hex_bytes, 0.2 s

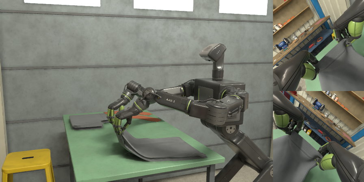R -113 379 1315, -8 99 -14, -86 -14 -49, 0, tips 19 47 121, 26 57 126, 4 55 125, -12 49 122, -27 52 110. L -72 379 1177, -16 99 6, 98 16 9, 0, tips 7 -48 120, 19 -56 126, 2 -60 127, -13 -49 122, -27 -52 109. Base. Camera 1329, 0 16 99, 100 0 0

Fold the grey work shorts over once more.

82C79A7377BE7F47FAFFF8008008008008008008008008008008008008008008008268617468417F0807FFF8008008008008008008008008008008008007FB80E801800800800
